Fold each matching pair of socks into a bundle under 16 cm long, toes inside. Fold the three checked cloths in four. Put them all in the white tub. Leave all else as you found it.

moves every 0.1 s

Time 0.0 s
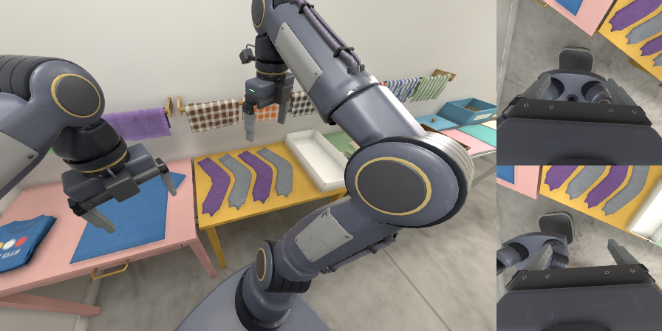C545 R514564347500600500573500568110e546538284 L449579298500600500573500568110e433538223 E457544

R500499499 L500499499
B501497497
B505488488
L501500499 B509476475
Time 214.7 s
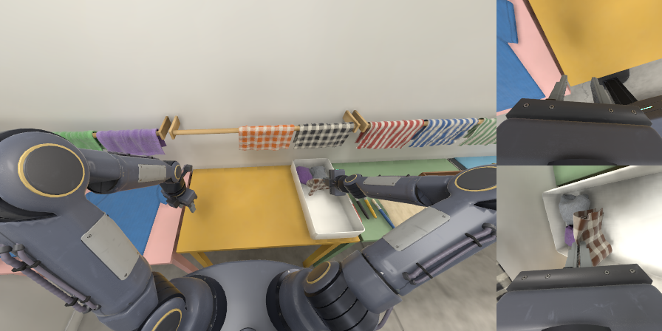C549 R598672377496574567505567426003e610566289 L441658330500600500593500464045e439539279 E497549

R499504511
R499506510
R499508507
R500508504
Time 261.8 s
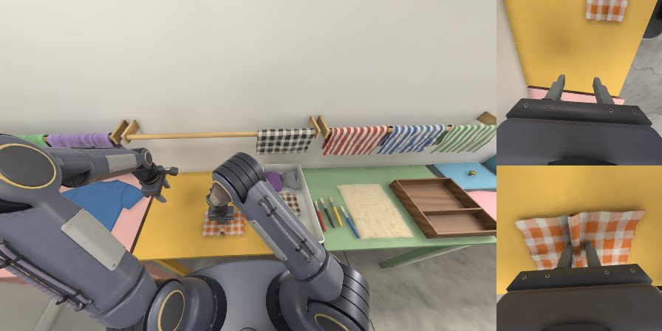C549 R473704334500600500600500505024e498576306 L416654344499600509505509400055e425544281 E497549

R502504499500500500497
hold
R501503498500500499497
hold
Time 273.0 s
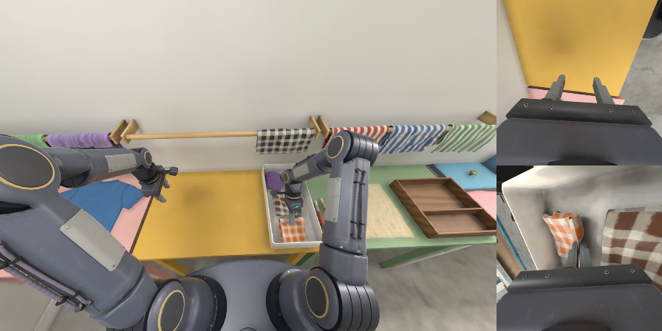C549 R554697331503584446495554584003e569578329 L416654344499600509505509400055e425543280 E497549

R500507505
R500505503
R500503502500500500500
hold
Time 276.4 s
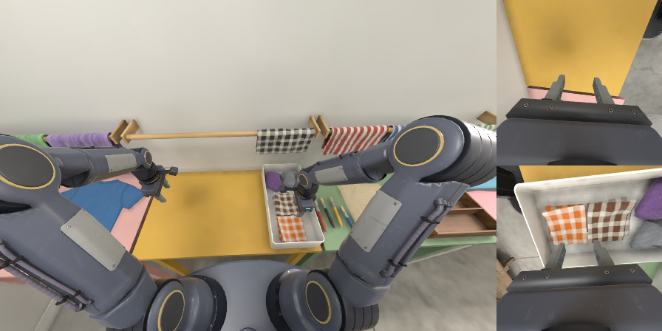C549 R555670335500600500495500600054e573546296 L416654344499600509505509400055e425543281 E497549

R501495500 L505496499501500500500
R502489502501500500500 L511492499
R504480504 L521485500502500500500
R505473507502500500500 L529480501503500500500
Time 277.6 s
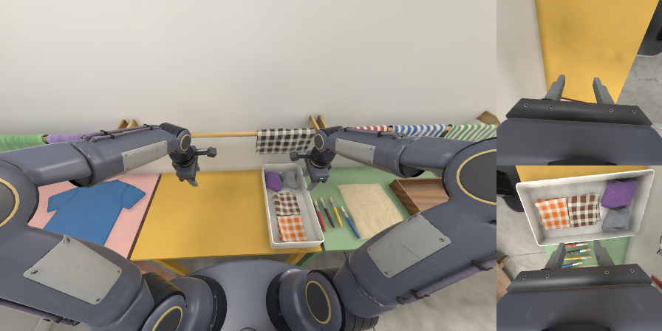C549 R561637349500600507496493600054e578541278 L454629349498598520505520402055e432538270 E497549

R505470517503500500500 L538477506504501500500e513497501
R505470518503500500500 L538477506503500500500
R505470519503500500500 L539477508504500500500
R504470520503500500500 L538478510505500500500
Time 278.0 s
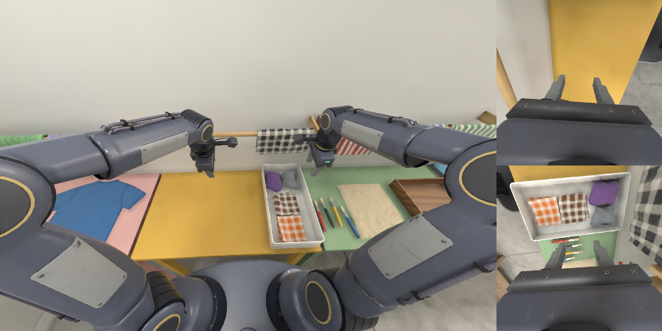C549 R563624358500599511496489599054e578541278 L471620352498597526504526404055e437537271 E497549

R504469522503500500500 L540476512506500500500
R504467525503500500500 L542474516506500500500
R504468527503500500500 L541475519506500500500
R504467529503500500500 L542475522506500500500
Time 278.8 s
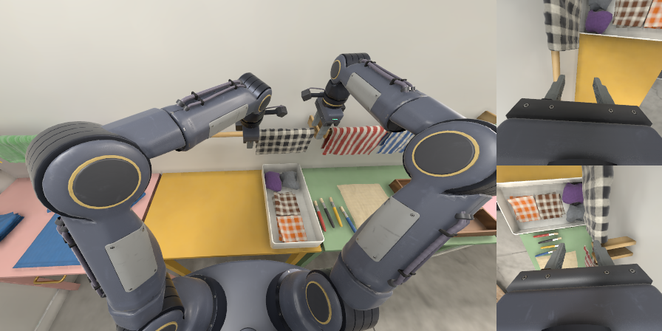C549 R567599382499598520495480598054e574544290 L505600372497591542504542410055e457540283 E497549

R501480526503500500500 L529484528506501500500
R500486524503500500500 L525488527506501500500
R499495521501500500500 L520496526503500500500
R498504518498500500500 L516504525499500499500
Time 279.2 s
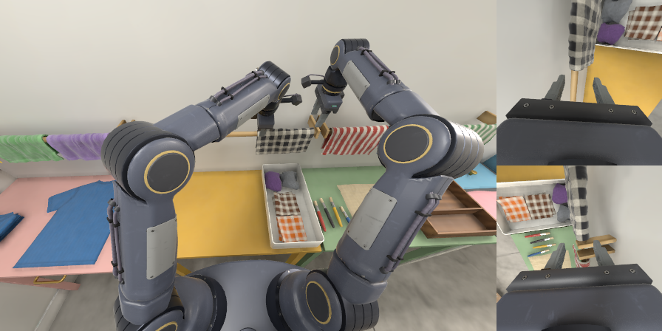C549 R567595392499598522496478598054e572548300 L515597383497588547504547412055e468546291 E497549

R497519514496500500500 L511517523495500499500
R497530510495500500500 L506526520493500499500
R497527505495500500500 L503523513494500500500
R498517502497500499500 L501514506496500500500
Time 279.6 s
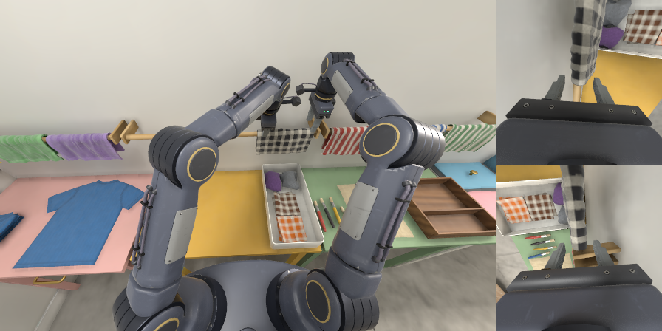C549 R566605395499599514495486599054e570554308 L518606391498592539504539408055e475555302 E497549

R499507499 L499506502
R499501498500500500500
hold
hold
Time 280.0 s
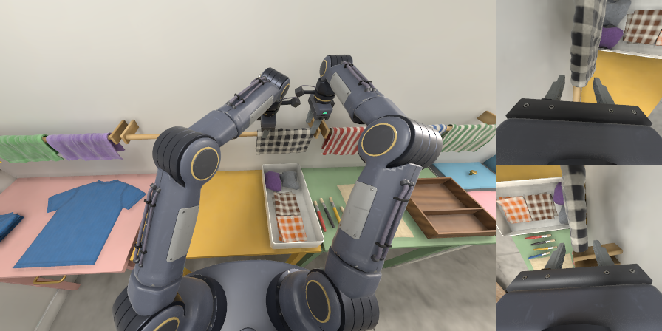C549 R566607396499599514495486599054e570554309 L518607392498592538504538408055e475557304 E497549

hold
L499499498
R498499499
R497499499
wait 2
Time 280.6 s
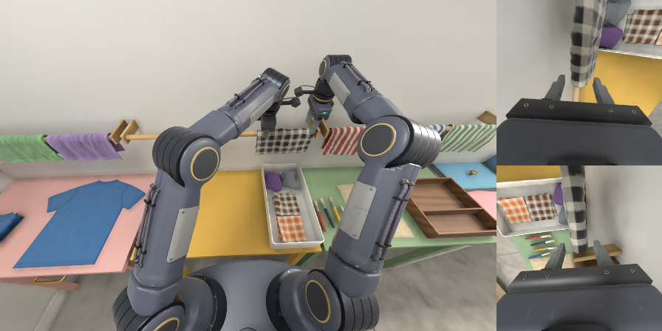C549 R566607396499599514495486599054e570554309 L518607391498592538504538408055e475557304 E497549

hold
L499500499499500499497
R499501498 L498501500499500499497
R498502499500500499494 L498503501499500500500
R498504499 L498504502498500500500
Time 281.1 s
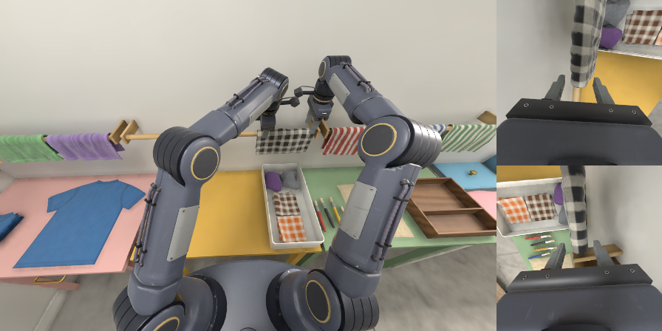C549 R566607396499599514495486599054e570554309 L518608392498593537504537407055e475557305 E497549

R497505499 L497504502
R498505499 L497504502498500499496
R498504499 L498504501
R499504499 L499504501
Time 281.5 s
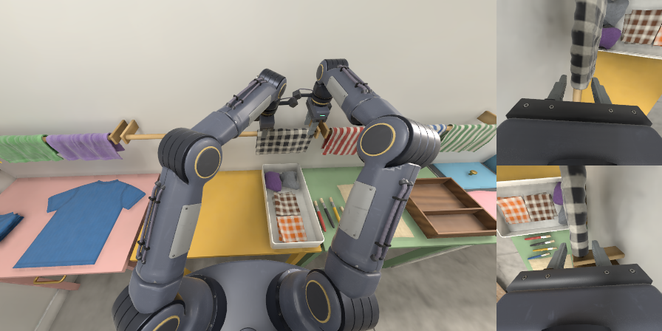C549 R565610396500599514495486599048e570554309 L517610393499594534504534406048e475560307 E497549

R499505500 L499504501
R499505500 L499505501
R499505499 L498505501
R499504499 L498504501
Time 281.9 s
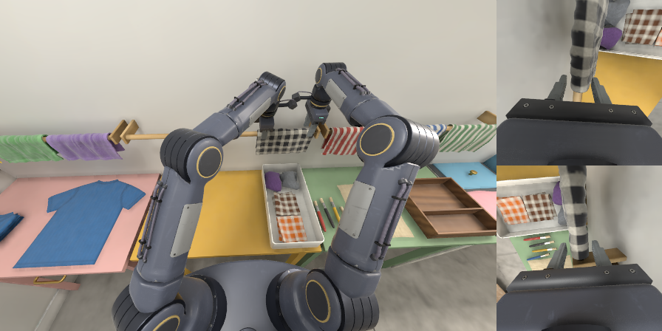C549 R565612396500599514495486599048e570555310 L517612394499594534504534406048e476560308 E497549

R499504499 L498504501
R499505499500500500497 L499505501
R499505500 L499505500
R498504500 L499505500
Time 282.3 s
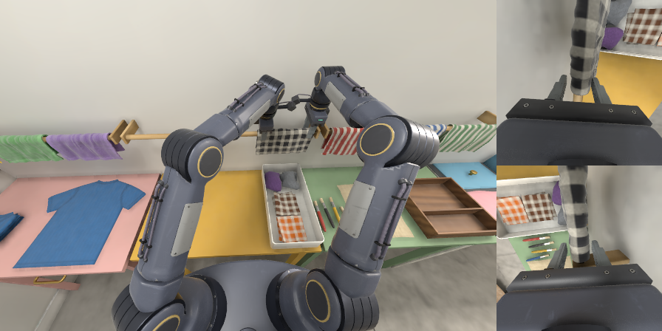C549 R565615397500599514495486599045e570555310 L517614395499594534504534406048e476561308 E497549

R498504500e496501502 L499505500
R499504499 L499504500
R499503499 L499503499
R499502499 L499502499
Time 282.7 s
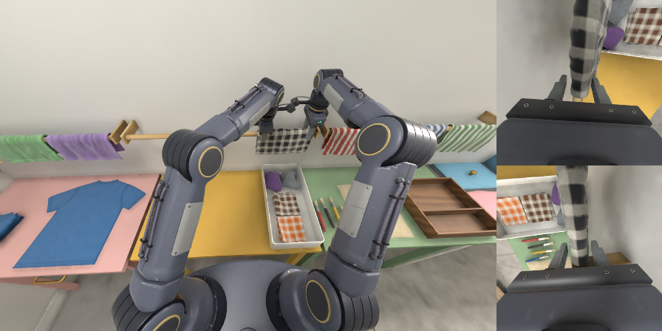C549 R565617397500599514495486599045e569555310 L517617396499594534504534406048e476562309 E497549

hold
hold
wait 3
L498498498
L497498498
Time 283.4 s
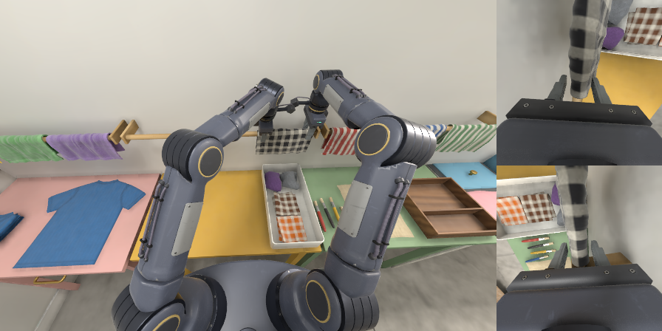C549 R565617397500599514495486599045e569555310 L517617395499594534504534406048e476562309 E497549

hold
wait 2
R499499499500500500497 L499500499500500500497
hold
hold
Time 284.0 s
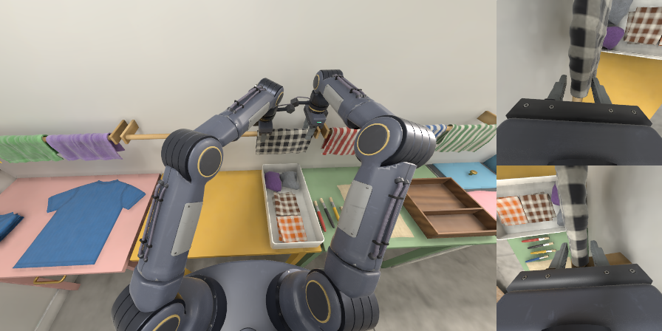C549 R565617397500599514495486599043e569555311 L517617396499594534504534406045e475561309 E497549

R499499498500500500497 L499499498500500500497
hold
R499499498500500500497 L499499498500500500497
hold
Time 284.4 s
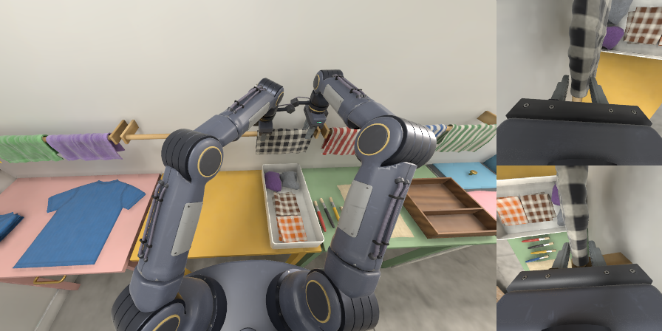C549 R565617397499599513495487599037e569555310 L517617395499594534504534406039e475561309 E497549

R499499499501500500497 L499499499500500500497
hold
R499499499500500499497 L499499499500500500497
hold
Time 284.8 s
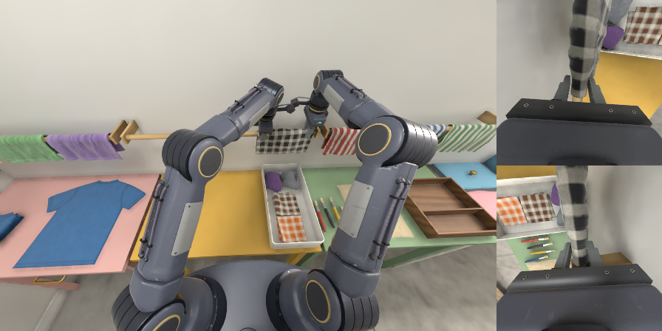C549 R565617397500599514495486599031e569555310 L517617395499594534504534406033e476562309 E497549

R499499499500500500497 L499499499500500500497
hold
R499498498500500500497 L499499498500500500497
hold
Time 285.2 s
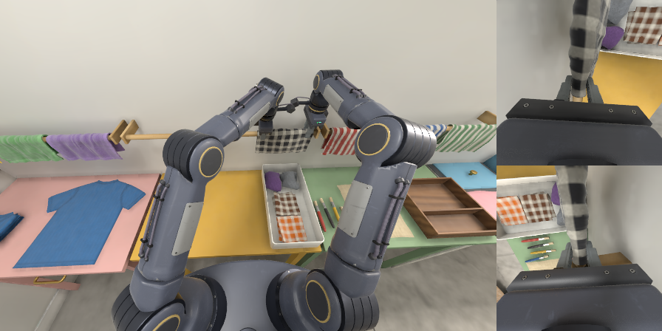C549 R565617397500599514495486599025e569555310 L517617395498594534504534406027e476562309 E497549

R499499498500500500497 L498499498501500499497
hold
L499499498500500500497
hold
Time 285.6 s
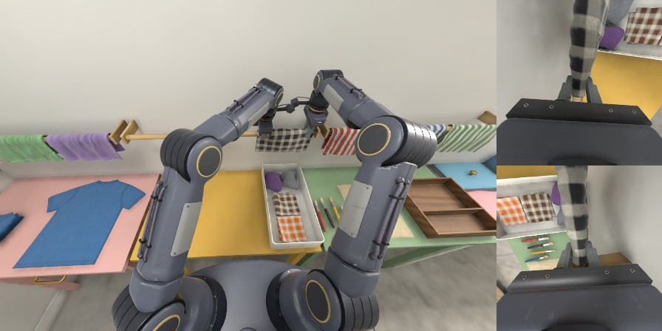C549 R565617397500599514495486599025e569555310 L517617395499594534504534406024e475561309 E497549

hold
hold
hold
hold
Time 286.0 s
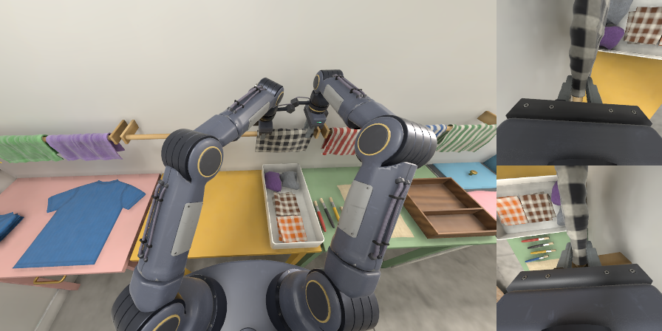C549 R565617397500599514495486599025e569555310 L517617395499594534504534406024e476561309 E497549

R499498498 L499499498
R499497498 L499498498
R499496498 L499497497
R499495498 L499495497
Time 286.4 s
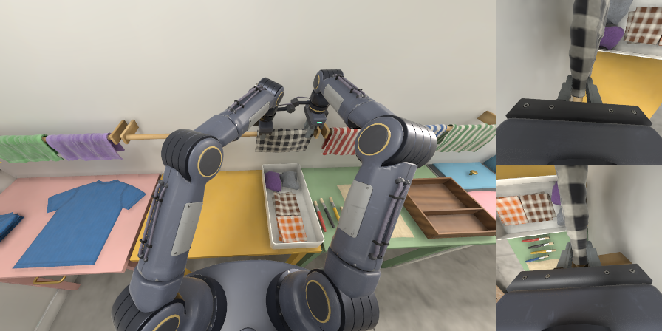C549 R565617397500599513495487599025e569555310 L517616395499594534504534406024e475561308 E497549

R499493498 L499494497
R499492498 L499493496
R499493498 L499493496
R499494498 L499495497
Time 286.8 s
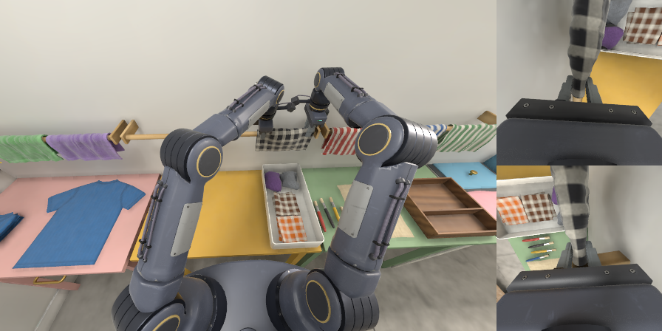C549 R565615397500599513495486599025e569555310 L517615395499594534504534406024e475561308 E497549

R499495498 L499495497
R499495498 L499495497
R499494498 L499495497
R498494498 L499496497
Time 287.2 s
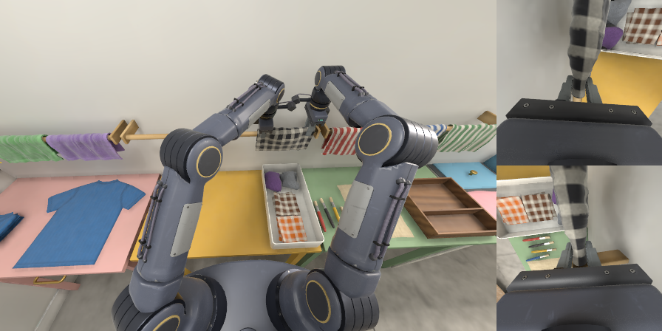C549 R565614397500599514495486599024e569555310 L517614394499594534504534406024e475561308 E497549

R498495498 L498496497
R499498499500500500497 L498498498500500500497
R499498499 L498499498
L499498498
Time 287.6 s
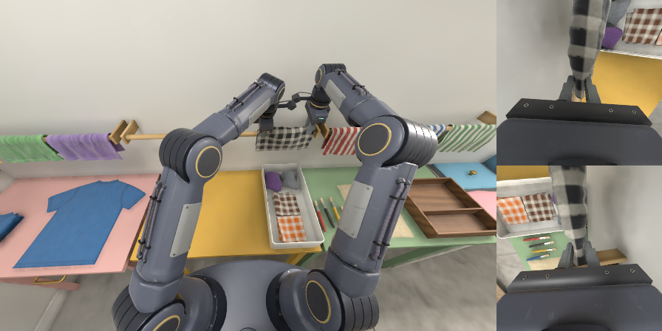C549 R565612397499599514495486599022e569555310 L517613394499594534504534406021e475560308 E497549

R499497498 L499498498500500500497
R499497498 L499498498
R499497499500500500497 L499499498500500500497
L499498498
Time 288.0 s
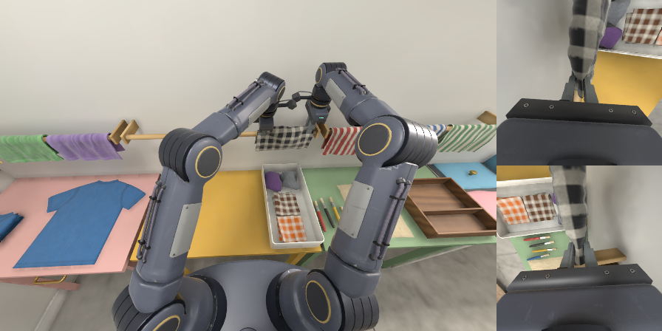C549 R565612397499599514495486599017e569555310 L517612394499594534504534406015e475560307 E497549

R499498498500500500497 L498499498500500500497
R499498498 L499498498
R499498498500500499497 L499498498500500500497
R499498499
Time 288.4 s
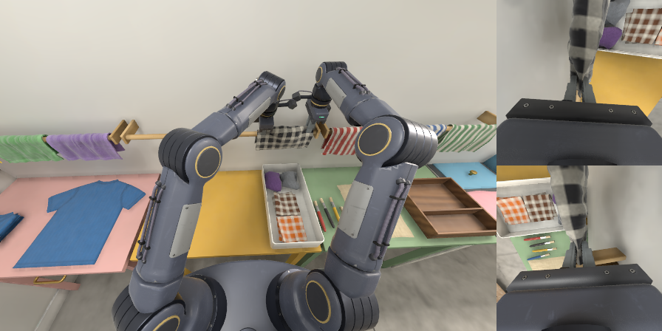C549 R565611397499599514495486599011e569555310 L517611394499594534504534406009e475560307 E497549

R499497499500500500497 L498498499500500500497
R499497498
R499498498501500500497 L499499498
R499498498 L499499498
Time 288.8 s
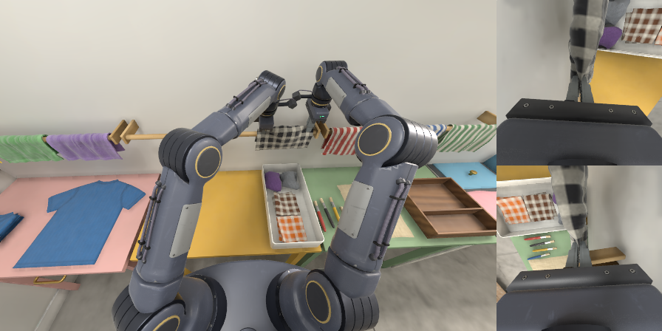C549 R565611396500599513495487599003e569555310 L517611394499594534504534406004e475560307 E497549

L499498498
R499498499
R498498499 L499498498
R498498498500500500508
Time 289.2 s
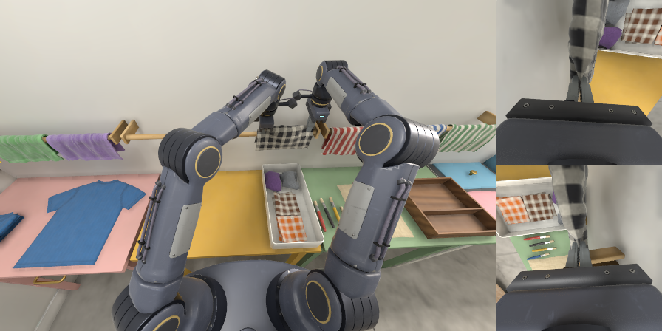C549 R565610396500599514495486599003e569554309 L517611393499594534504534406004e475560307 E497549

R499497498 L499498498
L499498498500500500497
R499498499 L499497498
R499498498 L499497498
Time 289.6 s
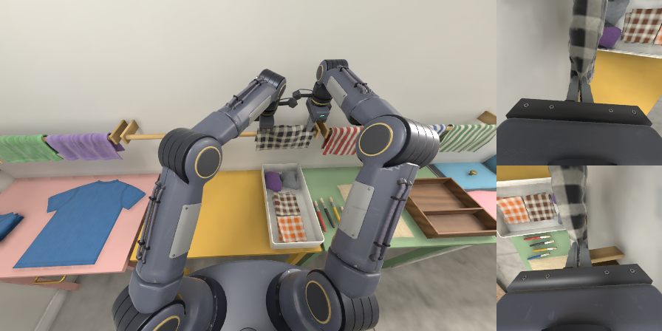C549 R565610396500599514495486599003e569554309 L517610393498594534504534406003e475560307 E497549

R499497498 L499497498500500499508
R499496498 L499497498
L498498498500500500508
hold
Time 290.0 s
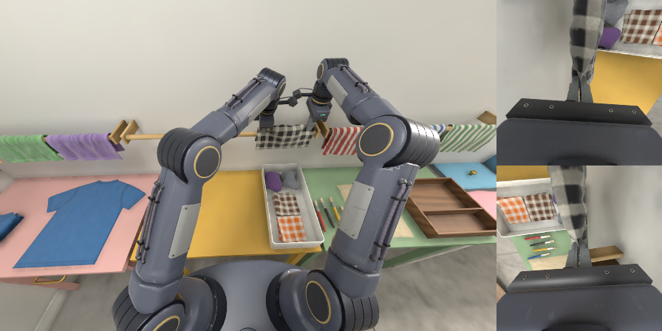C549 R565609396500599514495486599003e569554309 L517609393499594534504534406003e475559307 E497549

hold
hold
hold
hold
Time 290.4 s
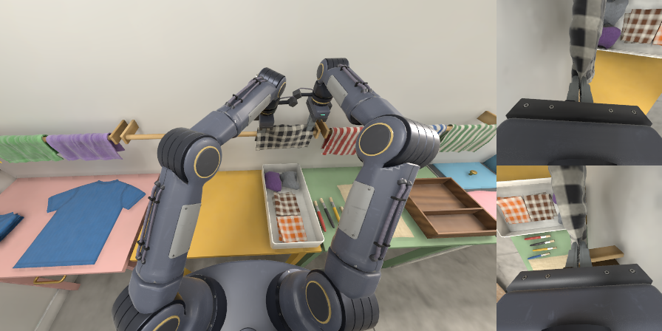C549 R565609396500599514495486599003e569554309 L517609393499594534504534406003e475559307 E497549

hold
hold
hold
hold
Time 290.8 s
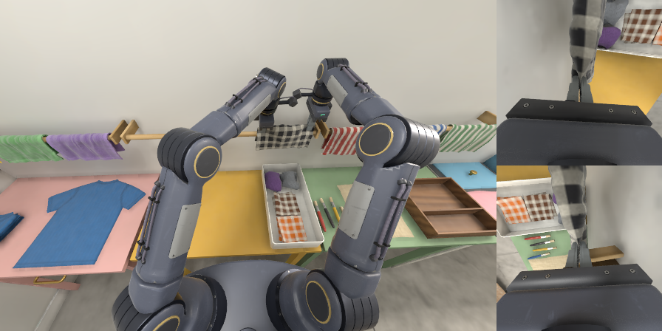C549 R565609396500599514495486599003e569554309 L517609393499594534504534406003e475559307 E497549

hold
R499495496501500500504 L499495496501500500504
R499491492502500500500 L499491492502500500500
R498485485503500500500 L499485486503500500500
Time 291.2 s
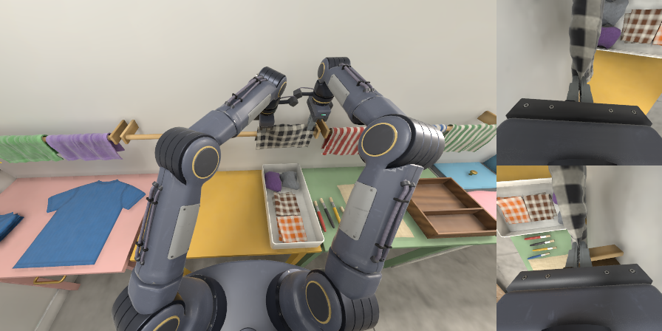C549 R565607395500599515495485599003e569553307 L517608392499594535504535406003e475558305 E497549

R498482479505500500500 L499481481504499500500
R498483474505500501500 L499482476503499500500
R498487470504500501500 L499486472
R497491466503500500500 L497491468498500500500
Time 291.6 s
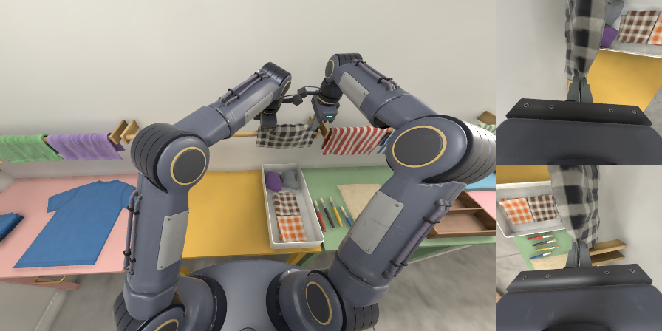C549 R565601385499598522496478597003e572545294 L517601383498592539505539408003e471550297 E497549

R496493463 L496493464496500500500
R495494461 L495495461494500500500
R494495463500500500500 L494496462493500500500
R492497467 L492498466494500500500e489490484
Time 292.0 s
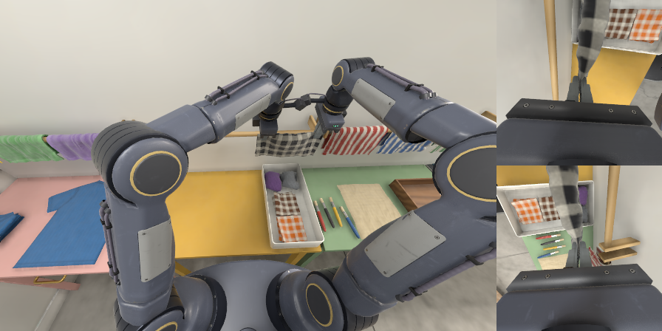C549 R563599370499597524496476597003e576540279 L516599368498595532505532405003e466544289 E497549

R491499471 L491500471495500499500e489491485
R488503474498500500500 L488503474495500499500
R486506477497500500500 L486506477496500500500
R482510479497500500500 L482511479496500500500
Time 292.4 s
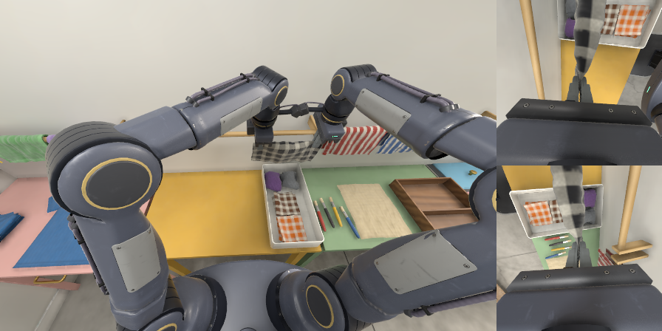C549 R559600359499598522496478598003e577539270 L511600357499597526505526403003e460540283 E497549

R479514479498500500500 L479515479496500500500
R477517480498500500500 L477517480497500500500
R474520481497500500500 L475520481497500500500
R473522482497500500500 L473522483496500500500
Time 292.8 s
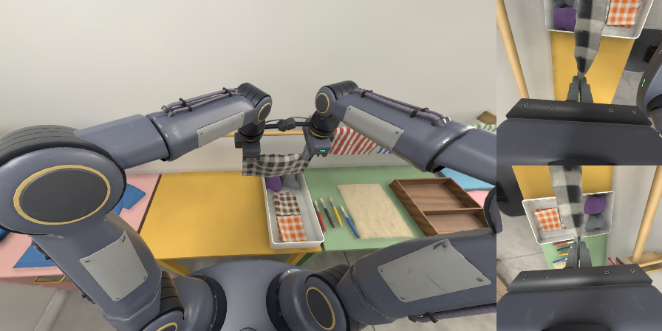C549 R550607351499598518496482598003e578539268 L502608349499598521505521402003e452538278 E497549

R472524483497500500500 L471524483496500500500
R471525483497500500500 L471525483497500500500
R471526483497500500500 L471526482497500500500
R472525484498499500500 L472525483496500500500
